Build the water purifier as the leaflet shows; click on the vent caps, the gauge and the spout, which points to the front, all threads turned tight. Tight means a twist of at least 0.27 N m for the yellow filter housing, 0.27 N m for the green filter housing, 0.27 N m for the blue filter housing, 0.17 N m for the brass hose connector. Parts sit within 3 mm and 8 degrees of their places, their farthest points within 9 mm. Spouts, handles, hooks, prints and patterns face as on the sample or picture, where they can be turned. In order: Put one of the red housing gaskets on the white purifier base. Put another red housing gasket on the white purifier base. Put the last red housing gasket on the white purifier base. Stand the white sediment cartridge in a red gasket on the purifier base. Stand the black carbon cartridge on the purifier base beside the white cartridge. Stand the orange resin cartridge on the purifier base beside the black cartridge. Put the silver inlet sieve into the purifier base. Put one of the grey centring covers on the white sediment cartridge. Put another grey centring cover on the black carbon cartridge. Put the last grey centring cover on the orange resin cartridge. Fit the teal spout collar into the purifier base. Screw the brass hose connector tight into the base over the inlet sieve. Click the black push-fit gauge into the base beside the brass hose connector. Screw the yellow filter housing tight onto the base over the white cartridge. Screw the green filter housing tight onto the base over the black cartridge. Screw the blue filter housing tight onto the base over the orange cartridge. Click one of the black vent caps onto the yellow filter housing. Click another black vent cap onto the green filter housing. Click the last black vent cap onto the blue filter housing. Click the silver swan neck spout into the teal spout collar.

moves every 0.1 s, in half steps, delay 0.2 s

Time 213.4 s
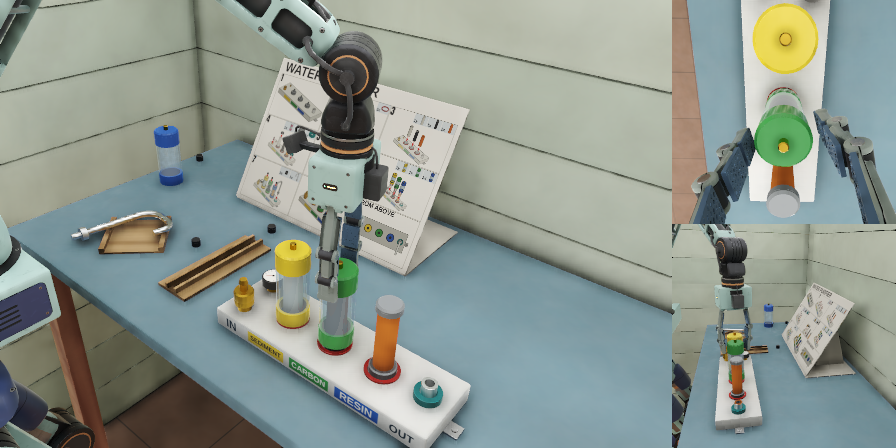C531 R506616414501600500536499593065e429504422

R500500500500502500476
hold
hold
hold
hold
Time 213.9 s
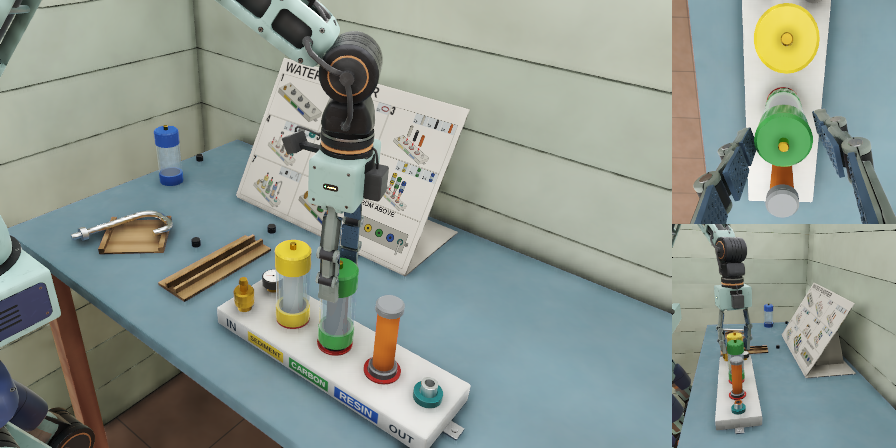C531 R506616414501600500536499593058e429504422

hold
R500500500500506500500
R500500500500542500500
R500500500500582500500e499504526
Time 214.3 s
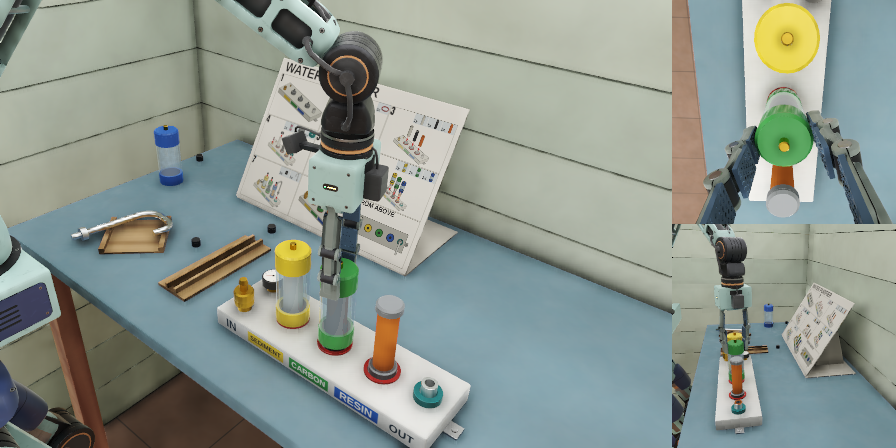C531 R506616414501600500537499593050e429504422

R500500500498600500500
R500500500500602500500
R500500500500604500500
R500500500500604500500
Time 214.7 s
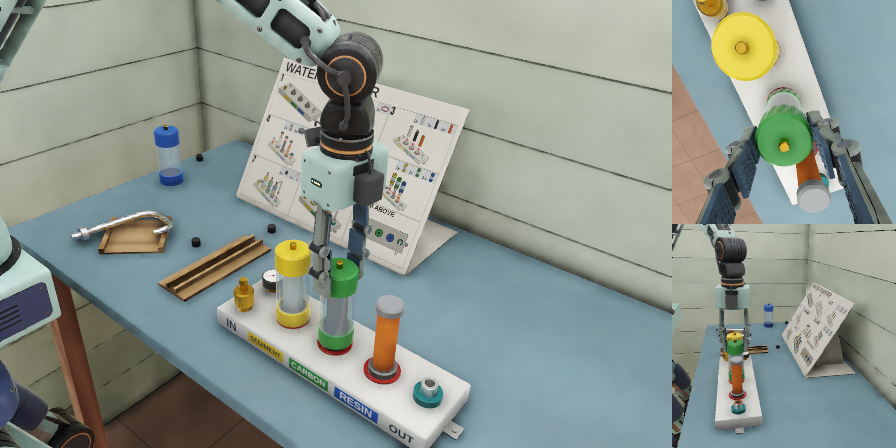C531 R506616414501600501583499556050e429505428

R500500500500604500500
R500500500500604500500e502512534
R500500500500604500500
R500502500500604500500
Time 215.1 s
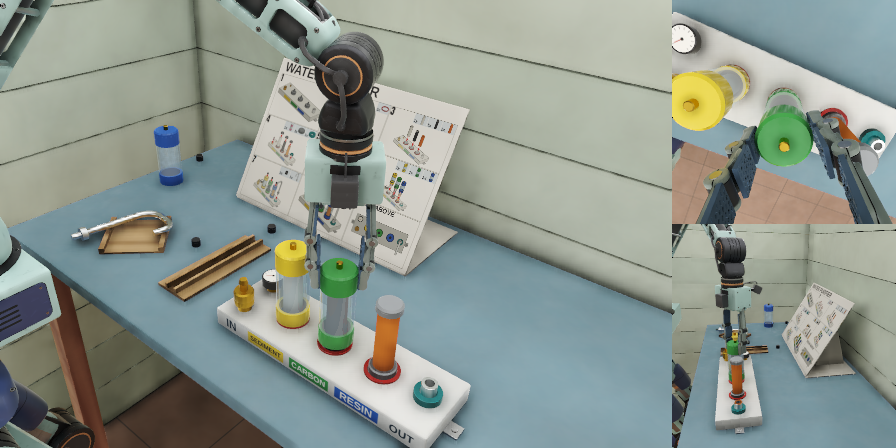C531 R506616414501600500600499490050e429506432

R500500500500604500500
R500500500500604500500e504518535
R500500500500602500500
R500500500500604500500
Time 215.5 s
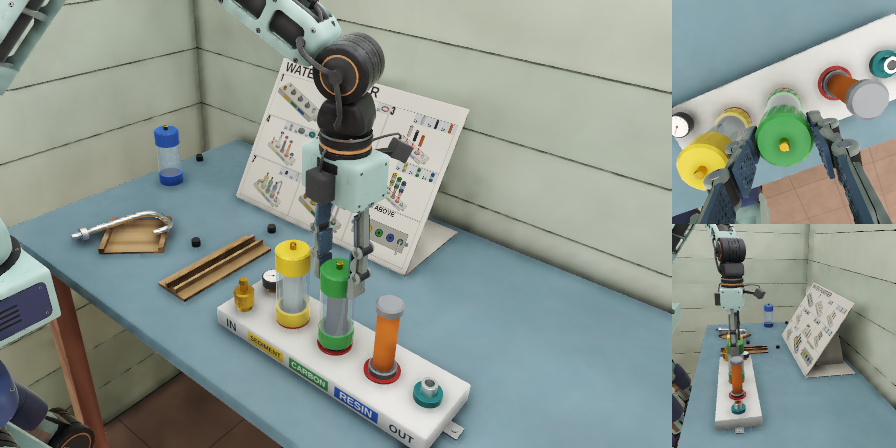C531 R506616414502600500563499422050e429509439

R498502498500602500500
R498502498500604500500e506526537
R498502498500604500500
R498502500500604500500
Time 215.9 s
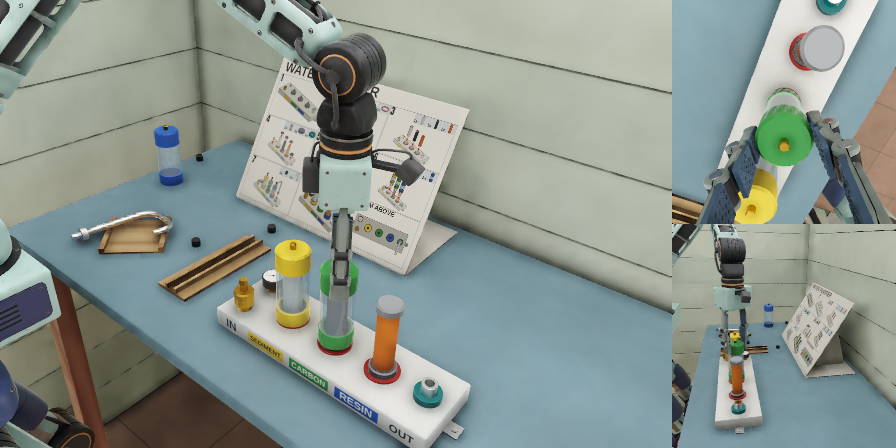C531 R506616414501600500481500402050e430515448

R498502500500604500500e506528535
R498500500500604500500
R498500498500604500500
R498500498500604500500e507534531
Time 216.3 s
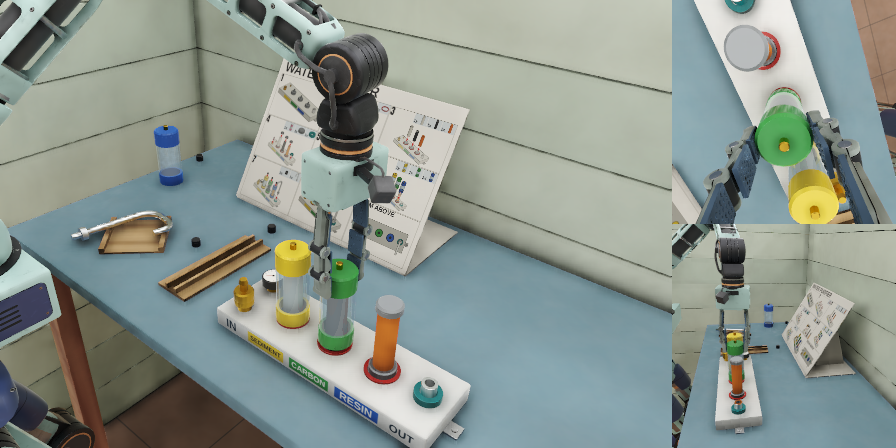C531 R506616414501600499423500436050e432519454

R498500500500604500500
R498500500500596500500
R498500500500562500500
hold
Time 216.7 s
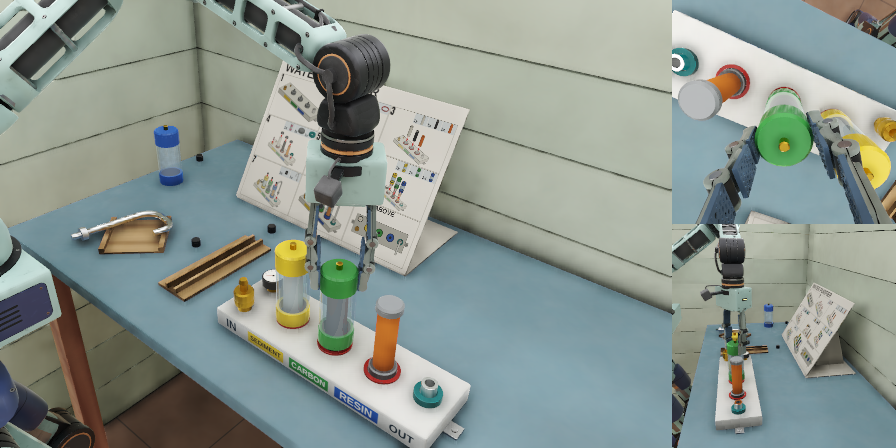C531 R506616414500600500402501517050e434527461

hold
hold
R500500498500500500514
hold
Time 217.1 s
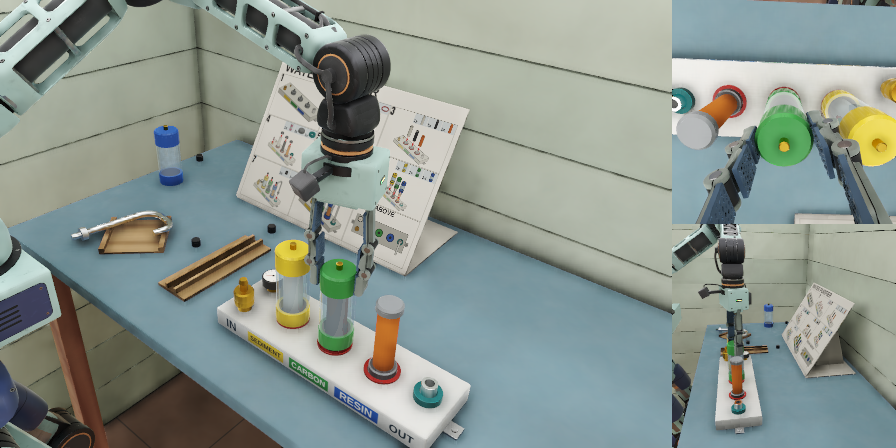C531 R506616414500600500406501535050e434528462

hold
hold
hold
hold
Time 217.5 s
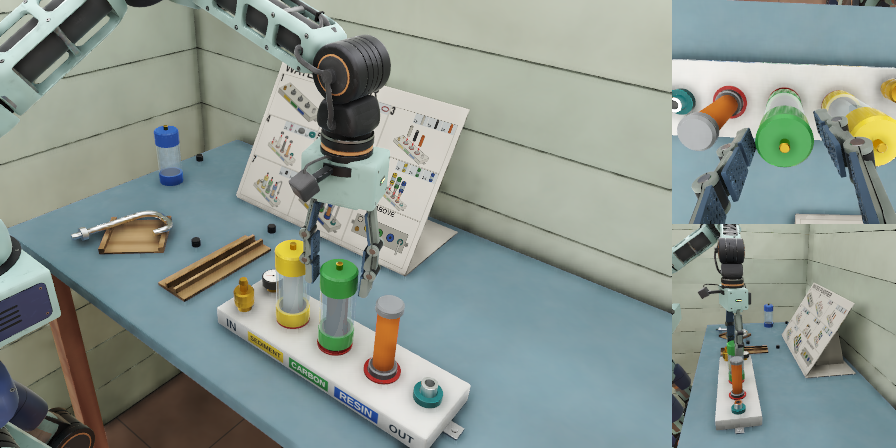C531 R506617414500600500406500535064e434528461

R500500502500476500500e498496500
R500500502500434500500
R500500500500406500500
R500500498500398500500e493470475
R500500500500396500500
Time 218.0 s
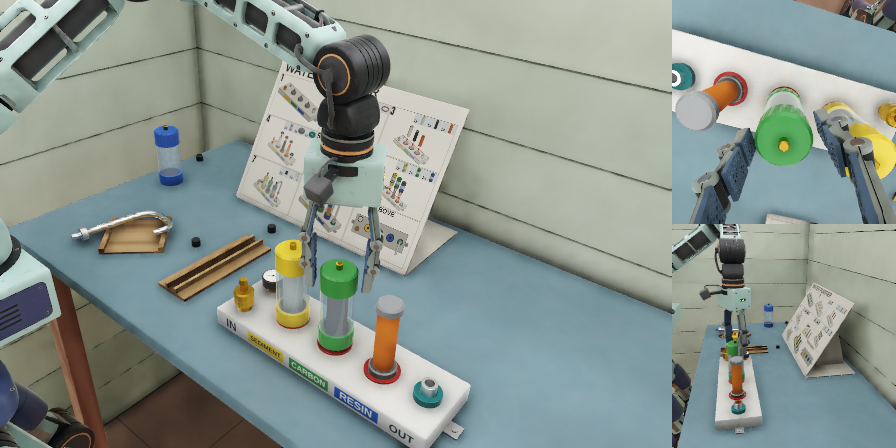C531 R506617415500600499400500504064e433526460

R500500500500396500500
R500500500500396500500e493472469
R500500500500398500500
R500500502500396500500
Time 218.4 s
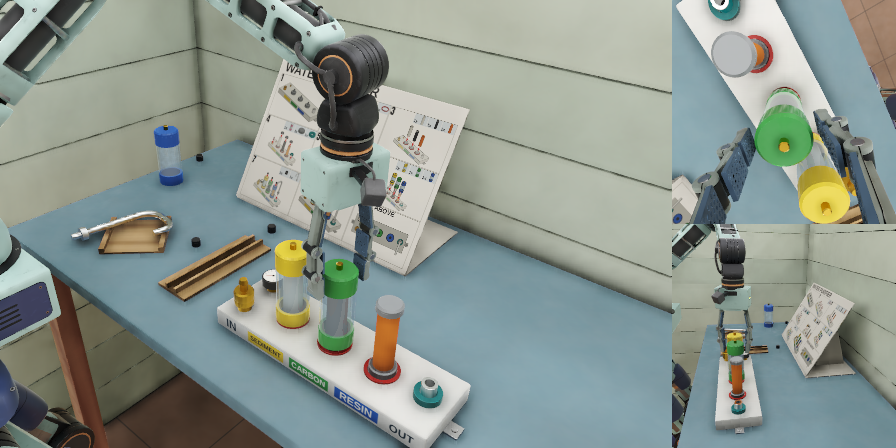C531 R506617414501600500433500426064e432518452

R500500498500396500500e495478467
R500500500500398500500
R500500502500398500500
R500498500500396500500
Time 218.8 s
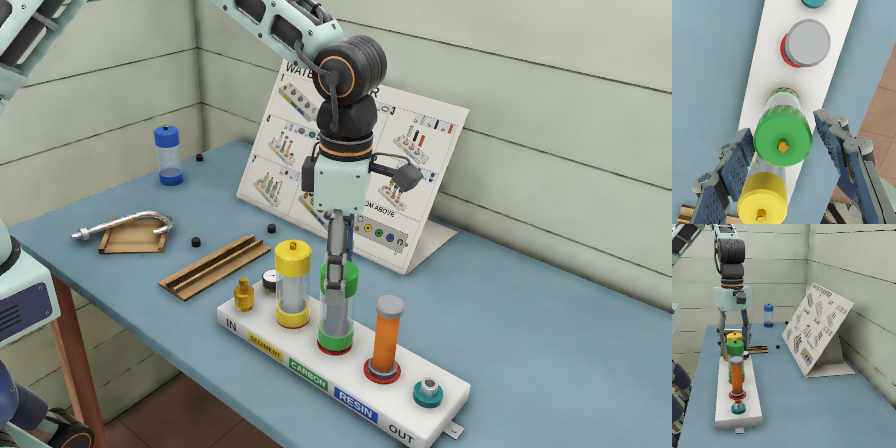C531 R506617414501600500496500400064e431514447

R500500500500396500500e499484470
R500500500500396500500
R500500500500398500500
R500498500500396500500
